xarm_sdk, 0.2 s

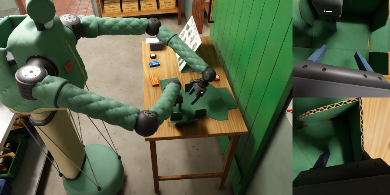R 700 129 16, -3 -1 -100, -96 -28 3, 76. L 819 195 63, -47 -12 -87, -14 99 -6, 89. Base. Camera 748 -1007 1263, -14 70 -70, 99 12 -7
right.set_servo_cartesian([699.8, 128.5, 16.0, 178.3, 0.1, -73.8])
right.set_gripper_position(588)
left.set_servo_cartesian([819.4, 195.3, 63.0, -176.3, -29.0, -173.6])
left.set_gripper_position(691)
base.move(0.0, 0.0, 0.0)

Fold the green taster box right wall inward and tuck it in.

right.set_servo_cartesian([697.7, 127.8, 5.6, 176.1, 0.0, -73.6])
right.set_gripper_position(583)
left.set_servo_cartesian([814.4, 241.0, 111.7, -173.0, -16.1, -193.0])
